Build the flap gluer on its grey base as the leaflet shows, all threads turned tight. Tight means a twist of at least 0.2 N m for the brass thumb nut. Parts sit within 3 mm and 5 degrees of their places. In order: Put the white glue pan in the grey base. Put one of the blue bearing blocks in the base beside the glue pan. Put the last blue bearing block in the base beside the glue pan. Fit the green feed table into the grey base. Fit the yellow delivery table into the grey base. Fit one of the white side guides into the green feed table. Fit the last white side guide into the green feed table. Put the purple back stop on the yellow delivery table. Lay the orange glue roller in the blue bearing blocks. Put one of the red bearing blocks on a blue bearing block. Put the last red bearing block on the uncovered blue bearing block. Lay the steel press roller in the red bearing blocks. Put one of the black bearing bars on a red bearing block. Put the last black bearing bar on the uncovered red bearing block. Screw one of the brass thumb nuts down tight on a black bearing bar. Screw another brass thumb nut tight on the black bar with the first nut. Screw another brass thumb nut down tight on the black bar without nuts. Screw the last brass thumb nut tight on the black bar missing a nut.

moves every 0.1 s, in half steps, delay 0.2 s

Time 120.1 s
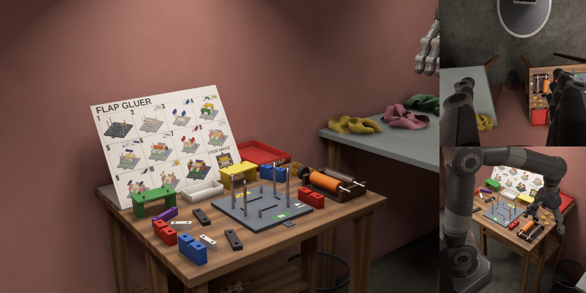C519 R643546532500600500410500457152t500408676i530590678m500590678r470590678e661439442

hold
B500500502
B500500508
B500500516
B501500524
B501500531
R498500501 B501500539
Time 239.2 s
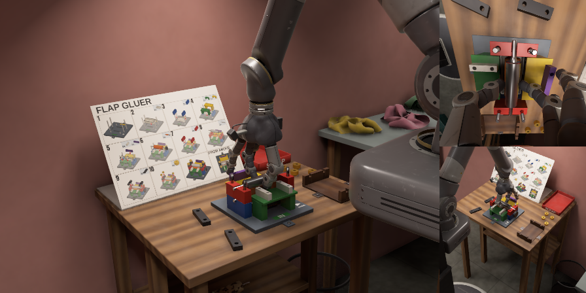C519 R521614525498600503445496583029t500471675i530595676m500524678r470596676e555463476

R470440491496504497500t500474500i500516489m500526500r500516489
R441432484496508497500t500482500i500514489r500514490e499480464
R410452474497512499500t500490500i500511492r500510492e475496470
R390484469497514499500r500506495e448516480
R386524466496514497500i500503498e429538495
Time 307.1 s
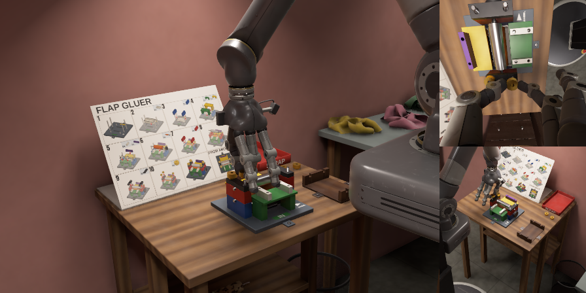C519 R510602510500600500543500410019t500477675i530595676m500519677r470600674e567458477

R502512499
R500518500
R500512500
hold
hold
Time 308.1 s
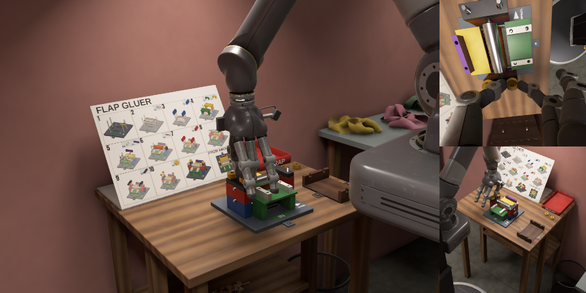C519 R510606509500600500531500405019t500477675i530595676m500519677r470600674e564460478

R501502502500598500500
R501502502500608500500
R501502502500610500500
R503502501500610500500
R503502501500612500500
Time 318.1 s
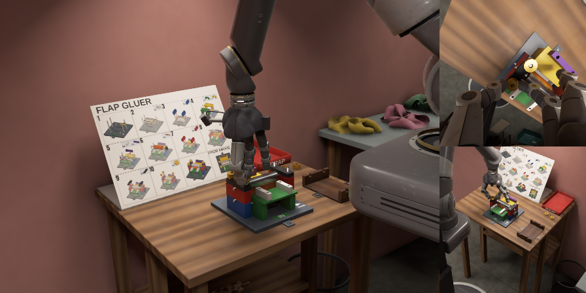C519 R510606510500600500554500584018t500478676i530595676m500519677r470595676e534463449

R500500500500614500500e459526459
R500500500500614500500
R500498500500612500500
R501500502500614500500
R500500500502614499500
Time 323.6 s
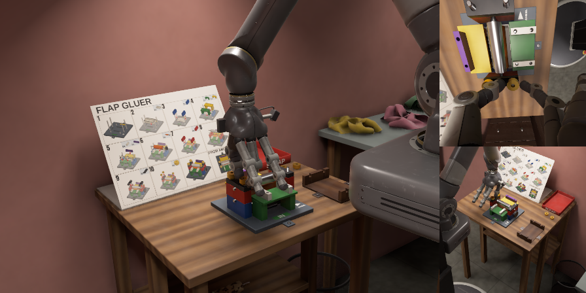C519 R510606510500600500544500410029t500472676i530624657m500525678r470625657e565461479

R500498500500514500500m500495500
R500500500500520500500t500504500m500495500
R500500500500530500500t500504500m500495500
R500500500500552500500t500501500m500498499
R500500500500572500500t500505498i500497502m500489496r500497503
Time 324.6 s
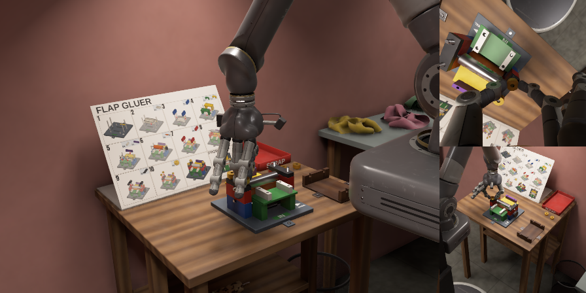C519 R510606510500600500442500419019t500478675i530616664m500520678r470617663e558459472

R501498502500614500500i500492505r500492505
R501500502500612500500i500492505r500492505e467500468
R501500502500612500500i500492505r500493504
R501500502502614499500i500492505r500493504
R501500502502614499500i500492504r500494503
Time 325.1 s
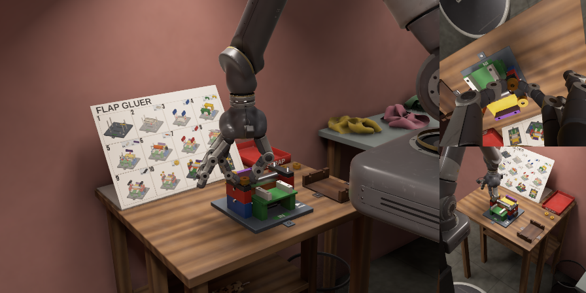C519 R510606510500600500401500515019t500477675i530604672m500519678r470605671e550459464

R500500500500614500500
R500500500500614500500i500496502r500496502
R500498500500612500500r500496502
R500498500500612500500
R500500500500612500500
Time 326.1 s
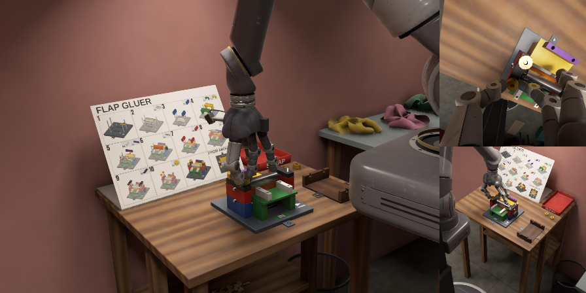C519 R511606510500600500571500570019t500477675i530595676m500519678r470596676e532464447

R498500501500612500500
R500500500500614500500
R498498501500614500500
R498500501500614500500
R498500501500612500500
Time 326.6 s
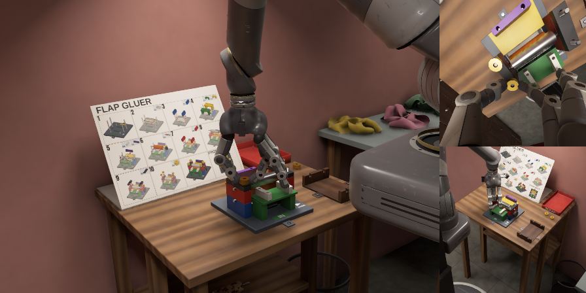C519 R511606510500600500595500468019t500478675i530595676m500519678r470596676e521472436

R500500500500612500500
R500500500500614500500
R498500501500612500500
R498500501500596500500
R501500502500576500500
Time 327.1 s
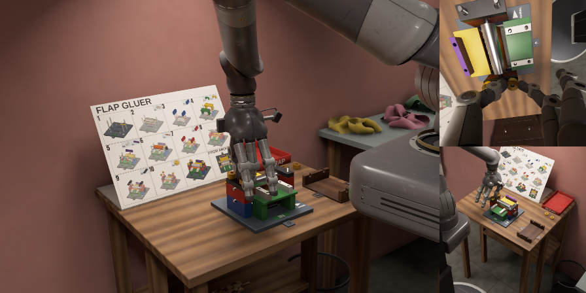C519 R510606510500600500514500401019t500478675i530595676m500520678r470596676e510486425

R501500502500542500500
R501498502500512500500
hold
hold
Rt500510496m500483493r500499500
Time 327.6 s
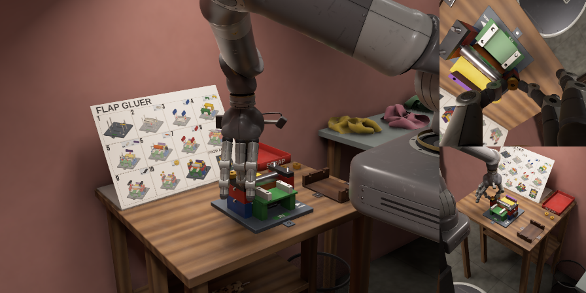C519 R510606510499600500478500402019t500478675i530595676m500520678r470596676e507491422

R501498502499492498500t500504499m500494498
R501498502499476498500t500499500m500501500r500501500
R501498502500456500500t500498500m500502500r500501500
R503498501500426500500t500496500m500502500
R504500500500402500500
R502500499500392500500t500498500
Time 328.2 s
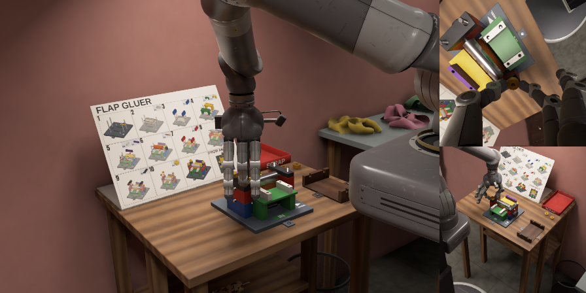C519 R510606510500600500503500400023t500476675i530595676m500523678r470596676e510486425

R500498500500388500500t500500499m500500499
R499498498500388500500t500501500i500507497m500501499r500507497
R499500498500390500500t500499501i500517491m500502500r500516491
R500500500500390500500t500499501i500516491
R500498500500390500500i500512492r500511492
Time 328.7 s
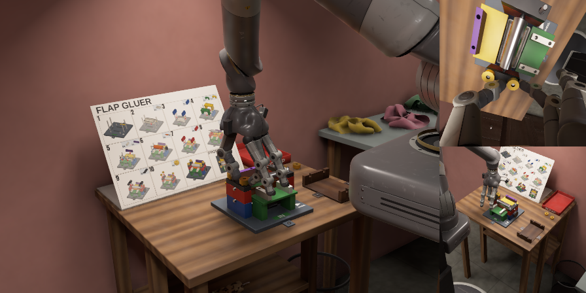C519 R510606510500600500593500464027t500474675i530603673m500524678r470604673e520473435

R500498500500390500500t500499500i500509493r500511492
R500500500500390500500i500509493r500511491
R500500500500388500500i500509492r500509493
R500500500498390501500i500507494r500504496
R502500499498390501500r500505496
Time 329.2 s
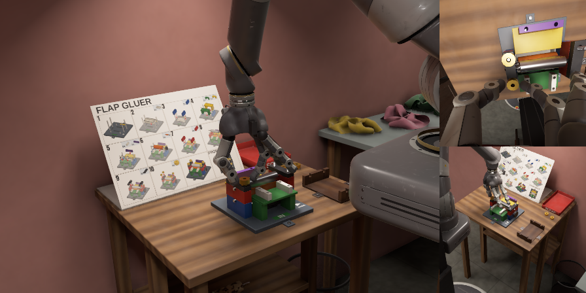C519 R510606510500600501582500557029t500473676i530619662m500525678r470620661e531464446

R502498499500390500500r500505496
R500498500500390500500
R500500500500390500500r500501499
R501500502500390500500r500501499
R502500499499390498500
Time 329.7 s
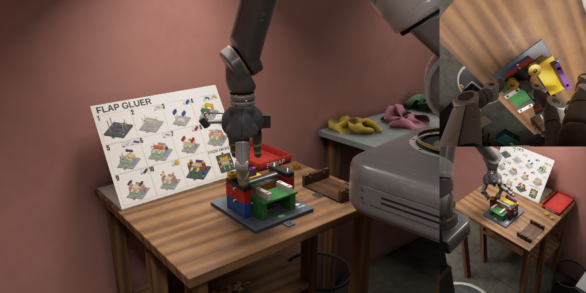C519 R510606510500600500489500599029t500473676i530625657m500525678r470624658e541460455

R500500500500390500500
R500500500498390501500e525496525
R502500499500392500500
R500500500500390500500
R500500500500390500500
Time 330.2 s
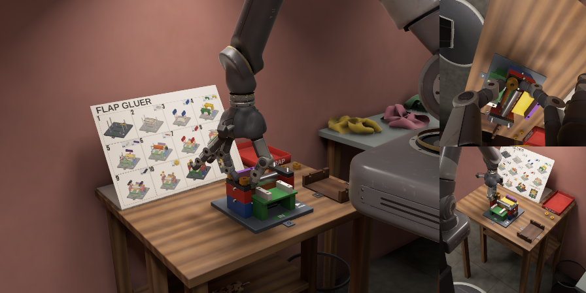C519 R510606510500600500407500537029t500473676i530625657m500525678r470623658e549458463

R501500502500390500500
R500500500500390500500
R500500500500390500500
R500500500499390498500
R500500500499390498500
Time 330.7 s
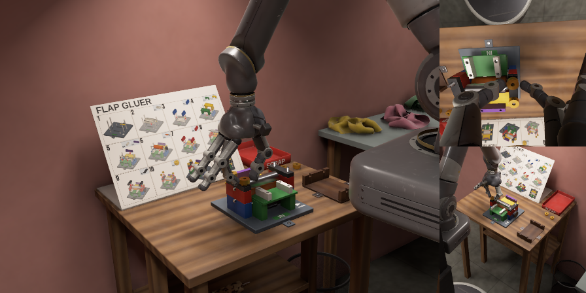C519 R510606510500600500423500436029t500473676i530625657m500525678r470623658e557459471

R500500500500390500500
R500500500498392501500
R500500500498406501500
R501502502500426500500e514504513
R500502500500458500500
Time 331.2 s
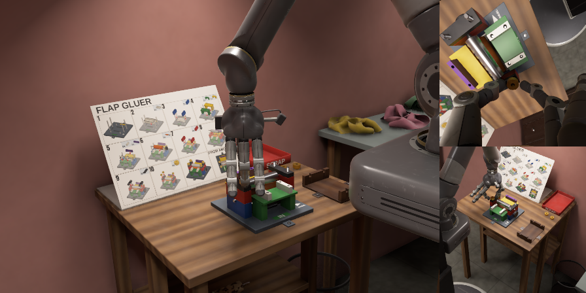C519 R510606510500600500518500402029t500473676i530625657m500525678r470623658e564460478

R499500498
R500500500500500500500
hold
Rt500504500m500496500
R500498500500506500500t500505500m500495500
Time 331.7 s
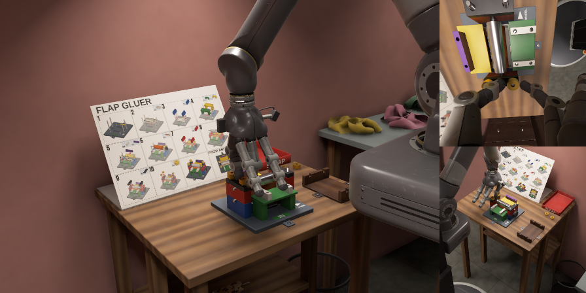C519 R510606510500600500543500410029t500473676i530625657m500525678r470623658e565461479

R500498500500512500500m500495500
R500500500500520500500t500505500m500500499
R500500500500532500500t500503499m500495498r500501499
R500500500500552500500t500508497i500496504m500485495r500498502
R502500499500570500500t500513495i500493506m500477491r500494505
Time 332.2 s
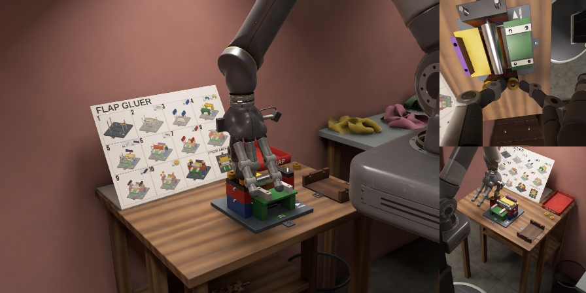C519 R510606510500600500528500404023t500477676i530625657m500523678r470623658e564460478

R502500499500592500500t500514495i500493506m500477491r500491507
R500500500500606500500t500514494i500492506m500477491r500491507
R500500500500612500500i500492506m500478491r500492506
R501500502502614499500i500492506r500492505
R500500500502614499500t500514495i500492505r500493504
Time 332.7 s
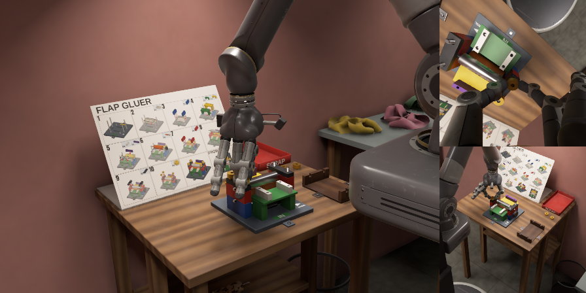C519 R510606510500600500442499418018t500478675i530614666m500520677r470613667e558459472

R500500500500614500500i500492505r500494504e467498468
R501500502500614500500r500493504
R500500500500614500500i500494503
R500500500500614500500r500497501
R500500500500614500500i500495502r500497501
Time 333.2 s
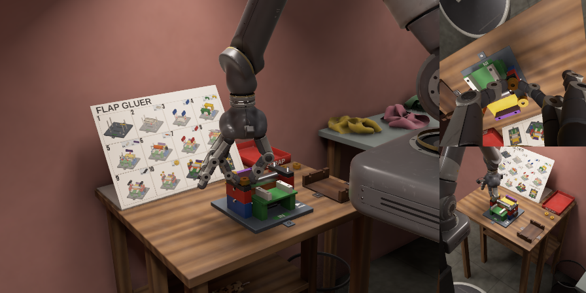C519 R510606510500600500401500515018t500478675i530604672m500520677r470601674e550459464

R500500500500612500500i500495502r500497501
R500500500500612500500i500495502r500496502
R500500500499614498500i500496502r500496502
R500500500499614498500
R500500500500614500500
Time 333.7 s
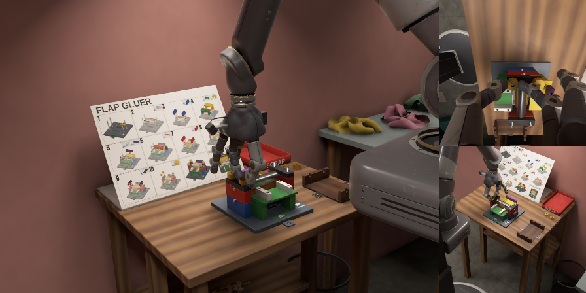C519 R510606510500600500469500595018t500478675i530596676m500520677r470596676e542460456

R500500500502612499500e461514462
R500500500502612499500
R500500500500614500500
R500500500500614500500
R498500501500614500500
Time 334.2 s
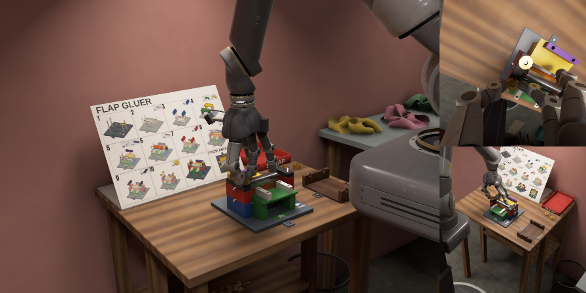C519 R511606510500600500571500570018t500478675i530595676m500520677r470595676e532464447

R500500500500612500500
R500500500500612500500
R500500500500614500500
R500500500502614499500e455544454
R500500500500612500500
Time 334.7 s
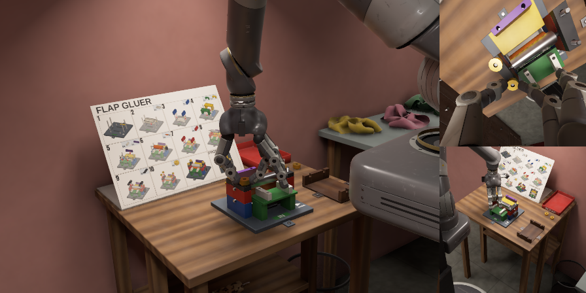C519 R510606510500600500595500468018t500478675i530594676m500520677r470595676e521472436

R500500500500612500500
R500500500500614500500
R500500500500612500500
R500500500500596500500
R501500502500576500500
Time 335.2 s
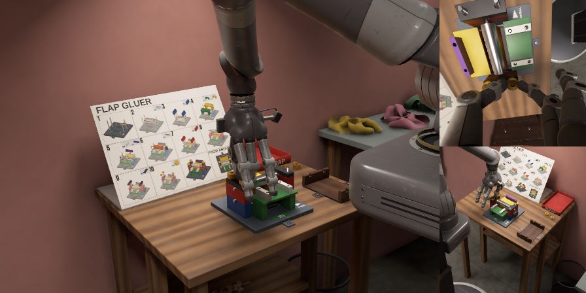C519 R510606510500600500514500401018t500478675i530594676m500519677r470595676e510486425

R501500502500544500500
hold
hold
R501500502500498500500t500511496m500484494
R501498502500494500500t500504499m500494499
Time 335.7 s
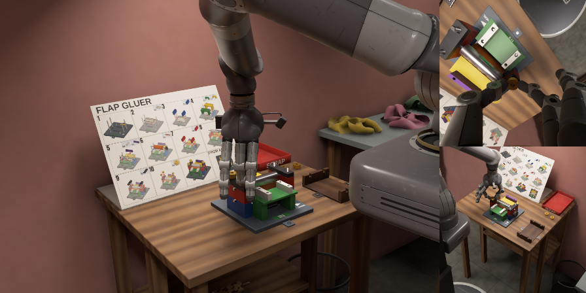C519 R510606510500600500478500402018t500478675i530594676m500520677r470595676e507491422

R501498502500478500500t500499500m500501500
R503498501500460500500t500498500m500502500
R502498499500434500500t500496500m500502499
R500500500500412500500t500497500
R500500500500404500500
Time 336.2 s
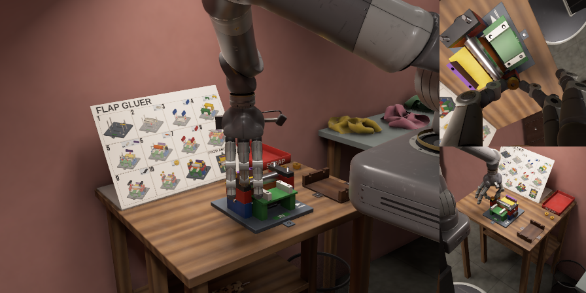C519 R511606510500600500511500401024t500476676i530594676m500523678r470595676e510486425

R500498500500402500500
R499498498500400500500
R500500500500400500500t500499500i500515492m500501501r500514492
R500504500500402500500i500519489r500520488
R500506500500402500500i500518489r500517490
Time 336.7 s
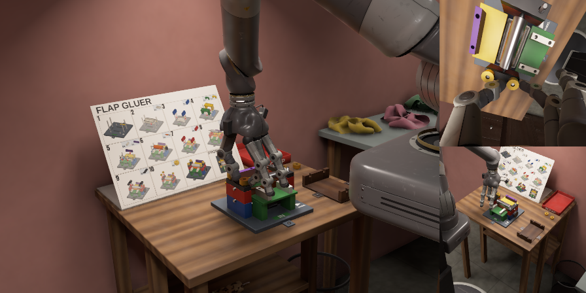C519 R510606510500600500588500452027t500474676i530598675m500524677r470598675e518474434

R500504500500402500500i500515490m500501500r500514491
R500500500500402500500i500511491r500511492
R500500500500402500500i500508494r500508493
R502500499500402500500
R502500499498402501500i500503498r500503497
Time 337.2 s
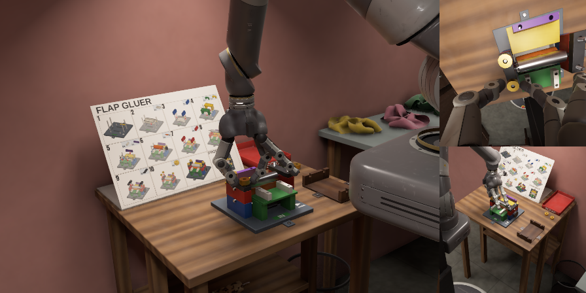C519 R510607510500600500590499544029t500473676i530622659m500525678r470622659e528467444

R500498500498404501500r500503497
R500498500500412500500r500503497
R500500500500428500500r500503497
R500500500500460500500i500501499r500503497
R501500502500488500500r500503497
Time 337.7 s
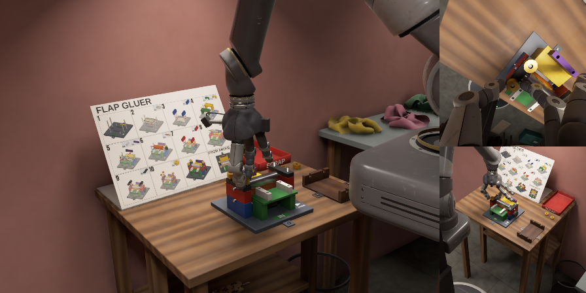C519 R510607510500600500524500597029t500473676i530624658m500525678r470619662e536462452

hold
Ri500502498r500506494
Rt500504500m500496500
R500500500500506500500t500505500m500495500
R500500500500514500500i500502498m500495500
R500500500500520500500t500501500m500499500
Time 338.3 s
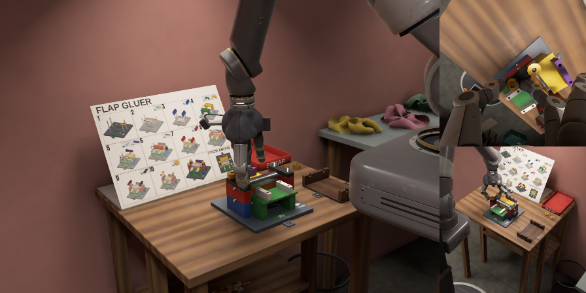C519 R510607510500600500520500598025t500475676i530623659m500523678r470618662e536462452

R500500500500526500500t500506498i500501499m500491497r500505496
R500500500500542500500t500512495i500497502m500481492r500501499
R500498500500556500500t500509496i500493506m500485494r500495504
R500498500500566500500t500510497i500492506m500485495r500492506
R502500499500574500500t500511497i500494504m500483494r500493505e473516471
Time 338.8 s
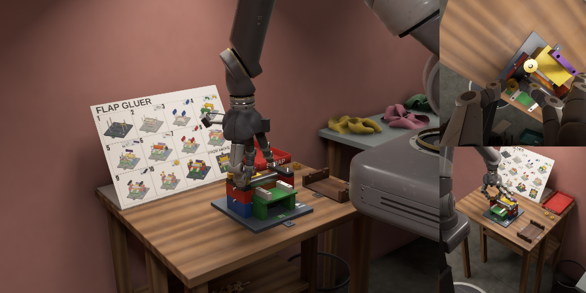C519 R510607510500600500547500588021t500477675i530618663m500521678r470619662e533463449

R502500499500578500500t500513496i500495503m500480493
R498500501500578500500t500515495i500493505m500478491r500499500
R498500501500576500500t500513495i500492505m500480492r500501499
R500500500500572500500t500510496m500484494r500502499
R500500500500564500500t500512495i500499501m500481492
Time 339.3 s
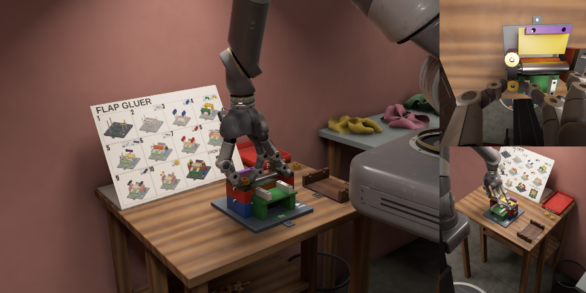C519 R510607510500600500594500535019t500478675i530608670m500520678r470605672e526468442

R501500497500556500500t500515494i500498501m500477490
R499500494500544500500t500516494i500499500m500474489
R499500494500532500500t500518493i500503498m500471487
R500500496500516500500t500520492m500468485
hold
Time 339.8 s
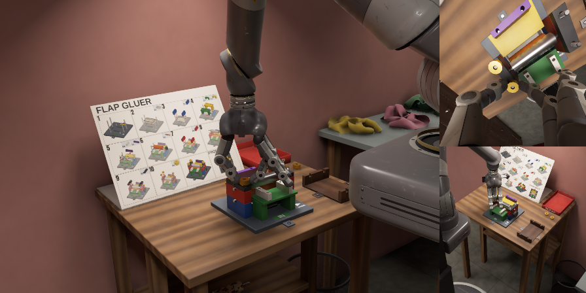C519 R510607510500600500598500482019t500478675i530599676m500520678r470606671e521472437

hold
R499498498t500511496i500501500m500483494
Rt500501500i500498501m500500501r500501500
R500496500t500498500m500501500
Rt500497500i500498501m500502500
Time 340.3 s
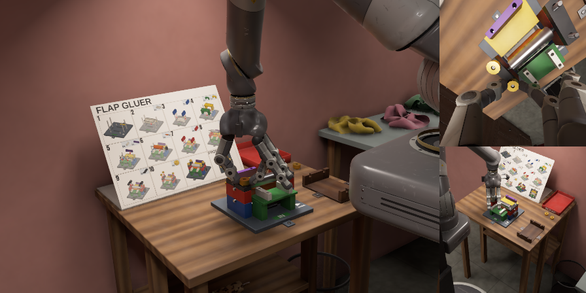C519 R510607510500600500598500479019t500478675i530605672m500520678r470607671e522472437

R499500498t500496500i500498501m500503499r500500501
R500500500t500494500i500506497m500506500r500505497
R500498500t500494500i500514490m500506500r500511492
R501492502i500517488r500507495
R506478506i500513490r500506496
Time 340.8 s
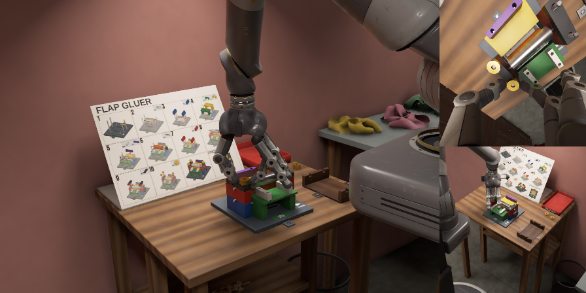C519 R510606510500600500598500478030t500472676i530606672m500526678r470609669e522471437

R509464516500496500500i500509493r500505496
R525458546500486500500i500505495r500505496
R542462577500474500500i500503497r500505496
R555478600499458498500i500502498r500505496
R559494612499444498500r500505495
